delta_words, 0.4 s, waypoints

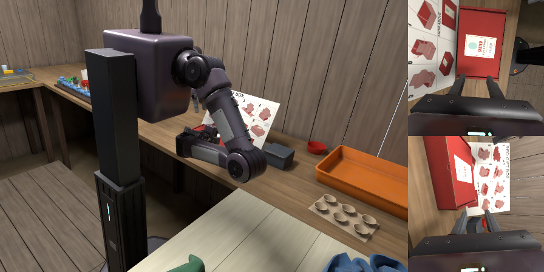R 98 535 1091, 49 33 81, 22 -94 25, 40. L 11 496 1341, 16 98 -14, -65 0 -76, 50. Base. Camera 698, 3 44 90, 100 -6 0

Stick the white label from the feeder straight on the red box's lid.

done
